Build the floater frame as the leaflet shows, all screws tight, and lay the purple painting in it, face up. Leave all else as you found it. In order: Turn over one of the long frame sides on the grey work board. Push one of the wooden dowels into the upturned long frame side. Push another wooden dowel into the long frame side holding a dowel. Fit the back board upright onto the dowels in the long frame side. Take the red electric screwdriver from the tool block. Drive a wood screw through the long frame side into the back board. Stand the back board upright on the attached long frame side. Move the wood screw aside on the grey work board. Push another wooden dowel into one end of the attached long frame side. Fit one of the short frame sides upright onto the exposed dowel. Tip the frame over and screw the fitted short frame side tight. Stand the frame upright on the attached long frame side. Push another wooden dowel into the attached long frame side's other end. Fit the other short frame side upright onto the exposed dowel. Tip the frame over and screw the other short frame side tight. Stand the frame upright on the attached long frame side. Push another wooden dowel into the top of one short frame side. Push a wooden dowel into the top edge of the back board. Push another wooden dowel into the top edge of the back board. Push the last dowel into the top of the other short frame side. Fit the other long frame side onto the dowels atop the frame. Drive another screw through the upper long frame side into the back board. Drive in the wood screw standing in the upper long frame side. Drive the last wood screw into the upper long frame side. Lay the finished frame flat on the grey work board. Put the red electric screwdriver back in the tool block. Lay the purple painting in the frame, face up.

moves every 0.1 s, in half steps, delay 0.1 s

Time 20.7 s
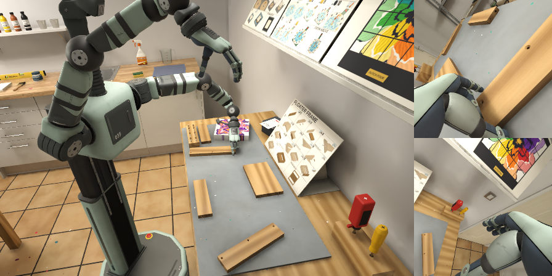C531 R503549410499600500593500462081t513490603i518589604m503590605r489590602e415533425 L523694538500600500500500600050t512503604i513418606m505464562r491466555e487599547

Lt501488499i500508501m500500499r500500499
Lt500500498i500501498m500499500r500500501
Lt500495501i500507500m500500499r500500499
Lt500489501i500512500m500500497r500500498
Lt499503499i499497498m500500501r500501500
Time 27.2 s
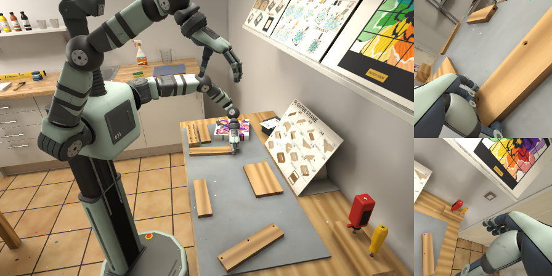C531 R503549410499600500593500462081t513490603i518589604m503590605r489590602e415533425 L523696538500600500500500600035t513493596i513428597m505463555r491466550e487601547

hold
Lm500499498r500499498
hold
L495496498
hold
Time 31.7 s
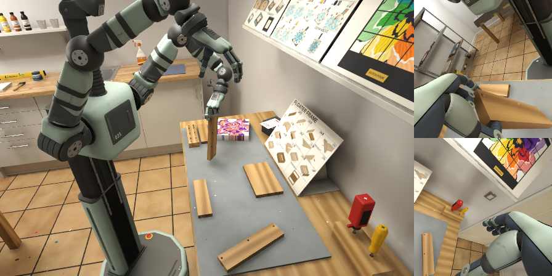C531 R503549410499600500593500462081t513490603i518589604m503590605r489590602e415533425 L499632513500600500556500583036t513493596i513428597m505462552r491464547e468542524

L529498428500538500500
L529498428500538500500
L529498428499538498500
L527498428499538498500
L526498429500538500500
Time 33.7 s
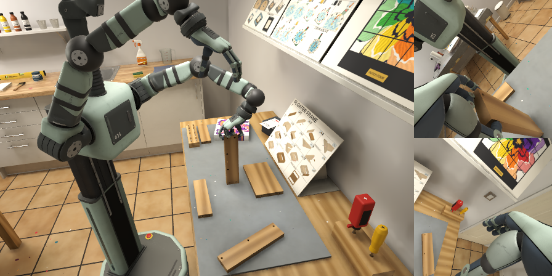C531 R503549410499600500593500462081t513490603i518589604m503590605r489590602e415533425 L515640480500600500599500514036t513493596i513428596m505462552r491464547e487572514

hold
L495500503
L492500523
L489502542
L487504552
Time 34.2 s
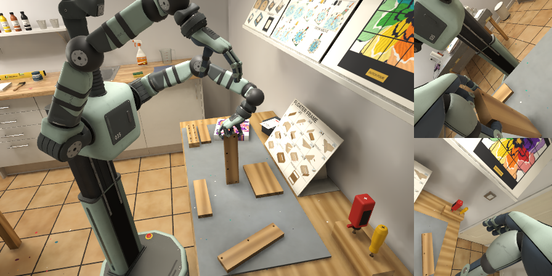C531 R503549410499600500593500462081t513490603i518589604m503590605r489590602e415533425 L515640483500600500599500514036t513493596i513428596m505462552r491464547e487572515

L486508555e496486509
L487510552e493482504
L487512552e494482501
L486518555e493484499
L486522562e495486498
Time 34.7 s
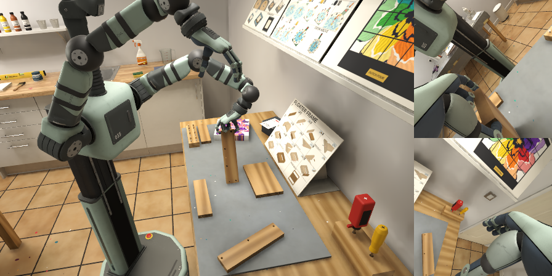C531 R503549410499600500593501462081t513490603i518589604m503590605r489590602e415533425 L513643497500600500599500514036t513493596i513428596m505462552r491464547e485567517

L484524568e497492499
L485526569e502502499
L484532568e505508502
L485536565e506512503
L485538565
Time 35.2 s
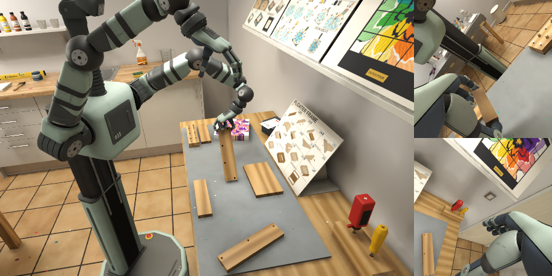C531 R503549410499600500593500462081t513490603i518589604m503590605r489590602e415533425 L510651515500600500599500513036t513493596i513428596m505462552r491464547e484565516

L486540562
L486544562
L488548561
L489552556
L488554550
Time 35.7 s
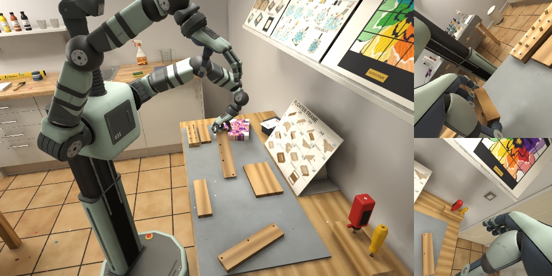C531 R503549410499600500593500462081t513490603i518589604m503590605r489590602e415533425 L508663532500600500599500513036t513493596i513428596m505462552r491464547e487572518

L488558545
L489560542
L490564540
L491568534
L493564524
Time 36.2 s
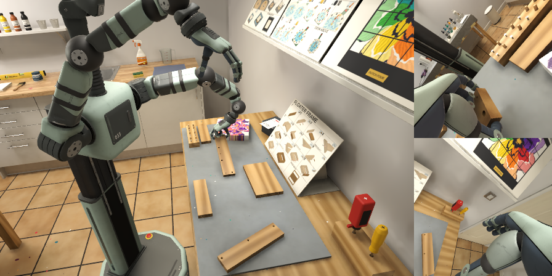C531 R503549410499600500593500462081t513490603i518589604m503590605r489590602e415533425 L506680544500600500599500513036t513493596i513428596m505462552r491464547e491585523

L495558516
L494552510
L495546507
L496528505
L496512502
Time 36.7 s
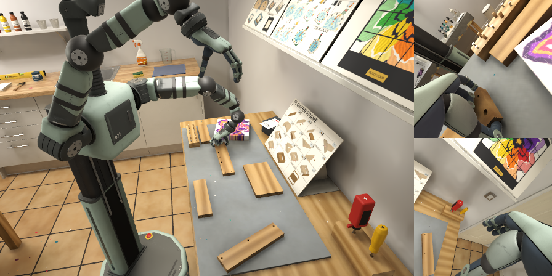C531 R503549410499600500593500462081t513490603i518589604m503590605r489590602e415533425 L506695547500600500599500513036t513493596i513428596m505462552r491464547e491599529

hold
L496500497
hold
hold
hold
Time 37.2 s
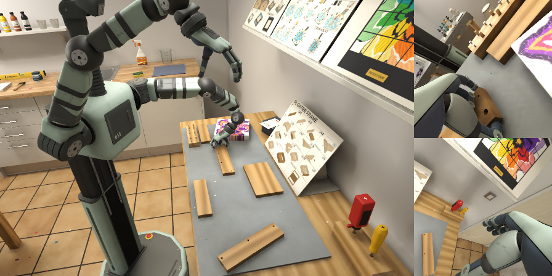C531 R503549410499600500593500462081t513490603i518589604m503590605r489590602e415533425 L506696548501600500599499513036t513493596i513428596m505462552r491464547e491601530

Lt500496500i500504500
Lt500500501i500500501
Lt500501501i500499501
Lt500501501i500499501
Lt500501502i500499502
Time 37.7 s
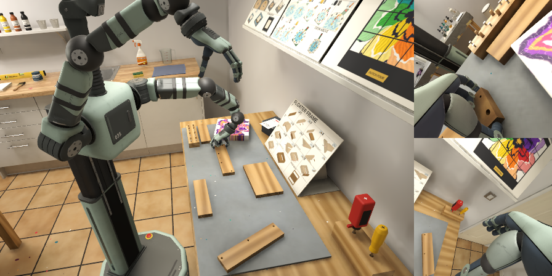C531 R503549410499600500593500462081t513490603i518589604m503590605r489590602e415533425 L506696548501600500599499513038t513495597i513426597m505462552r491464547e491600530

Lt500501503i500499503
Lt500502503i500499503
Li500499502m500501502r500501502
L496496500t500502500m500501506r500501504
L496494500t499502500i500499500m500501506r500501504
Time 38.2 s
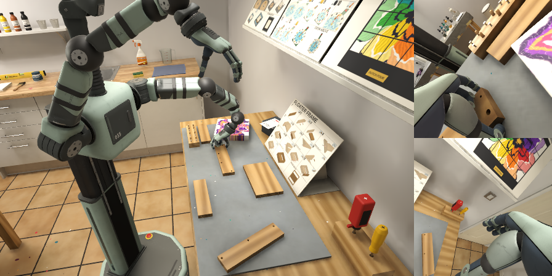C531 R503549410499600500593500462081t513490603i518589604m503590605r489590602e415533425 L506696548501600500599499513041t513497600i513424601m505463553r491465548e491600529

Lt500502500m500500505r500501505
L496494497t500501500m500500504r500501504
L496494497i500499500m500500503r500501504
Lm500500503
hold
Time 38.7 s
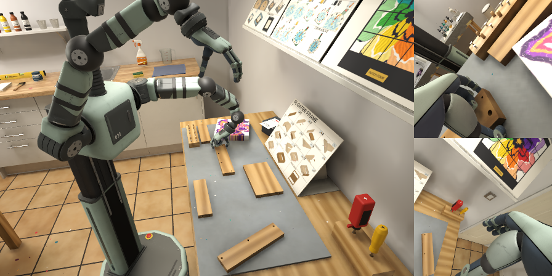C531 R503549410499600500593500462081t513490603i518589604m503590605r489590602e415533425 L506695548501600500599499513043t513499600i513423601m505464561r492467555e491600529

hold
L497480499
L496460500
L496450497
L495456496
L495472498
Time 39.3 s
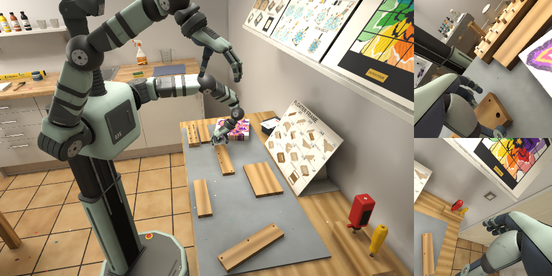C531 R503549410499600500593500462081t513490603i518589604m503590605r489590602e415533425 L506689548501600500599499513043t513499600i513422601m505463562r491467555e491594527

L496488500
hold
hold
hold
hold
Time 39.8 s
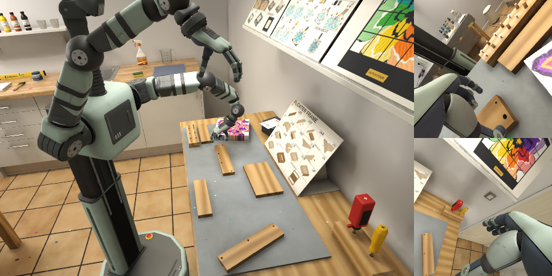C531 R503549410499600500593500462081t513490603i518589604m503590605r489590602e415533425 L506685548501600500599499513043t513499600i513422601m505463562r491467555e491592527

Lt500501500m500500501
Lt500503502i502496503m500499510
Lt500507503i504492504m499489528
Lt500510503i505491503m499465539
Lt502508502i506493501m500453532
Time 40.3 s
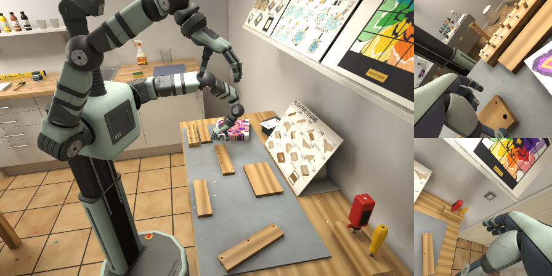C531 R503549410499600500593500462081t513490603i518589604m503590605r489590602e415533425 L506685548501600500599499513053t513503603i515416604m504460581r491467555e491592527

Lt500505500i504497500m501458516
Lm501475503
hold
hold
L496488497500490500500t500492501i500503501m500503499
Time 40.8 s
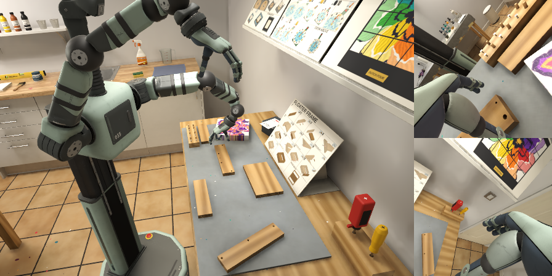C531 R503549410499600500593500462081t513490603i518589604m503590605r489590602e415533425 L506685548501600500599499513081t513510603i520411604m505411606r491467555e491592527

L496476497500480500500t500489501i500507501m500508500
L497464499500470500500t500487501i500510501m500511500
L496460500500464500500t500488500i500511500m500511500
L491460500500462500500t500489500i500510500m500511500
L489464501500462500500t500488500i500510500m500511500
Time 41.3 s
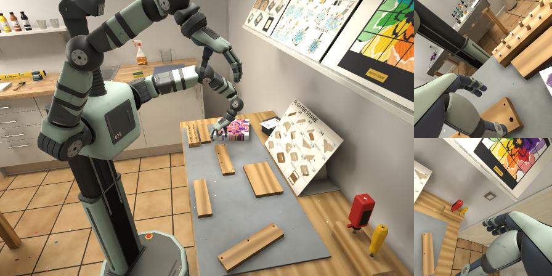C531 R503549410499600500593500462081t513490603i518589604m503590605r489590602e415533425 L506678548500600500593500535059t513495605i520423606m505423605r491467555e490586533

L484472504500462500500t500488500i500511500m500511500
L478478505500462500500t500488500i500510500m500511500
L471484509500462500500t500490500i500510500m500512500
L466490509500464500500t500497500i500508500m500510500
L461494512500464500500t500497500i500506500m500505500
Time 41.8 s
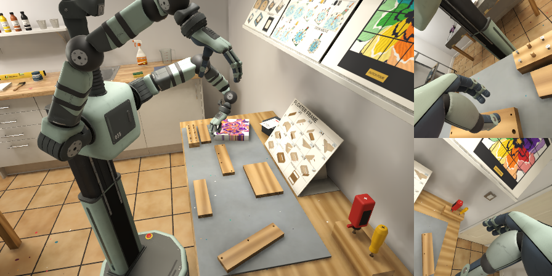C531 R503549410499600500593500462081t513490603i518589604m503590605r489590602e415533425 L501673550500600500576500565027t513479605i520439606m505440606r491467555e486577540

L459496513500462500500t500499499i500502499
L457498514500462500500t500494499i500504499m500502499r500500499
L457498514500462500500t500499500i500503500m500502500r500500501
L459498513500462500500t500499500i500502500m500502499r500499500
L459498513500462500500t500494499i499503500m500504499r500499499
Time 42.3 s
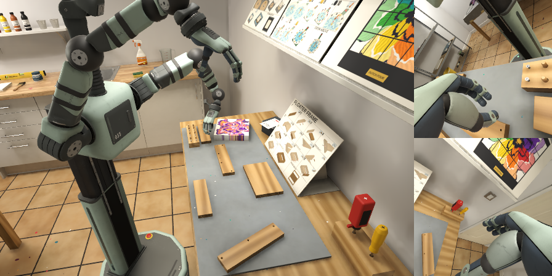C531 R503549410499600500593500462081t513490603i518589604m503590605r489590602e415533425 L491672554500600500549500587018t513476604i520445605m505445605r492467555e483572546

L459498513500462500500t500501500i500501500m501500500r500499500
L459498513500464500500t500501500i500499500r500500501
L459498513500464500500i500499500m500498501
L459498513500462500500i500499500
L459498513500462500500
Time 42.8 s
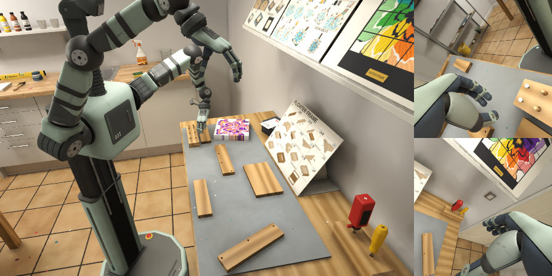C531 R503549410499600500593500462081t513490603i518589604m503590605r489590602e415533425 L481672558500600500517500599017t513476604i520445605m505446605r492466556e478569553

L460498515500462500500
L460498515500462500500
L457498514500462500500
L459498513499464498500
L461500512500464500500
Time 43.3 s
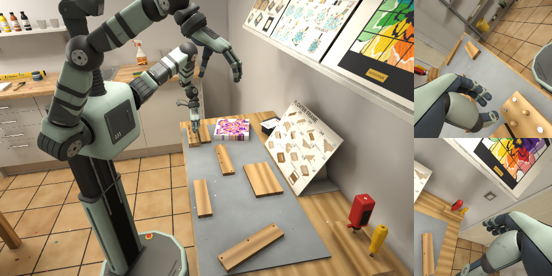C531 R503549410499600500593500462081t513490603i518589604m503590605r489590602e415533425 L471672562500600500482500598018t513476604i520445605m505445605r492466556e473567560

L467506511500462500500
L471514509500462500500
L482522505500464500500
L489530501500464500500
L496530500500468500500
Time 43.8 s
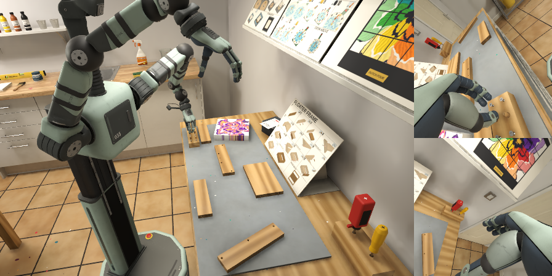C531 R503549410499600500593500462081t513490603i518589604m503590605r489590602e415533425 L465676565500600500451500587018t513476604i520445605m505445605r492466556e468570568

L496522497500476500500
L497510499500488500500
hold
hold
hold
hold
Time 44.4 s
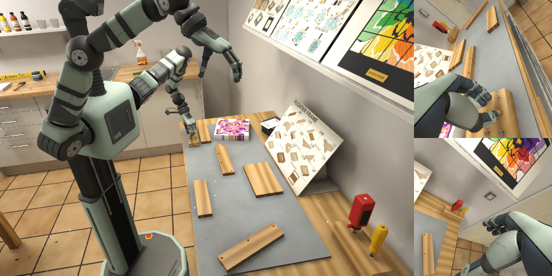C531 R503549410499600500593500462081t513490603i518589604m503590605r489590602e415533425 L465680565500600499439501579018t513476604i520445605m505445605r492466556e465574573

hold
L499500498
hold
L497500499
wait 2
L498504501
L499512503502500499500
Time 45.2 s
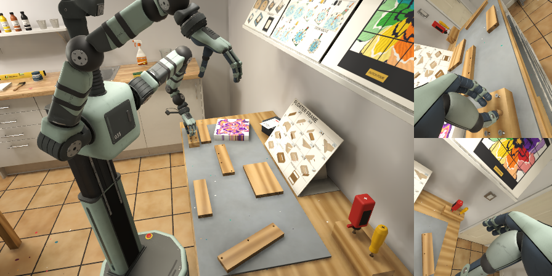C531 R503549410499600500593500462081t513490603i518589604m503590605r489590602e415533425 L465681565500600499439501579018t513476604i520445605m505445605r492466556e465574573

L499518503
L498518501
L498518501
L497516499i500501500m500502500
L497512499t500496500i500504500m500505500
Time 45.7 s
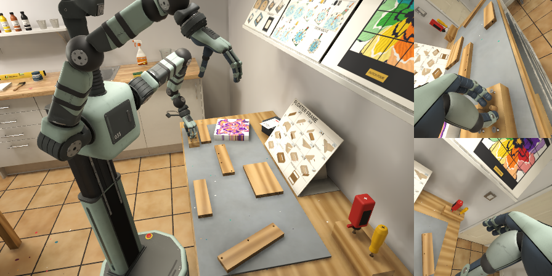C531 R503549410499600500593500462081t513490603i518589604m503590605r489590602e415533425 L465685565500600500439500579018t513476604i520445605m505445605r492466556e464577575

L497508499
Li500505500m500505500
Lt500497501i500505500m500504500
Lt500497501
Lt500496500
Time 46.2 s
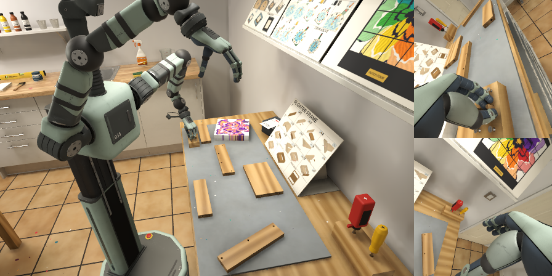C531 R503549410499600500593500462081t513490603i518589604m503590605r489590602e415533425 L465687565500600500439500579007t513472605i520452605m505452606r492466556e464579576

Lt500496499i500502500m500502499r500500499
Lt500498500i500501500m501500500
hold
hold
Lt499499500r500500501
